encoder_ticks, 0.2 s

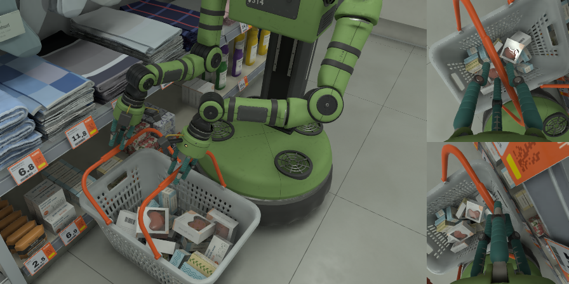R joints 6 -3 8 98 -12 -82 -8, 484 -285 384, 34 -20 -92, -4 -98 20, 24. L joints 36 9 -64 82 -156 70 61, 496 -47 394, 35 -21 -91, -4 -98 21, 34. Torso joints 396. Camera 1073 402 1149, -65 -38 -65, -54 84 5
2120,2015,2137,3158,1907,1117,1954,24,2461,2147,1314,2977,274,2847,2747,34,396

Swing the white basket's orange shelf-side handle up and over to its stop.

2128,2011,2176,3185,1999,1078,1926,24,2481,2133,1280,2952,282,2832,2774,34,396
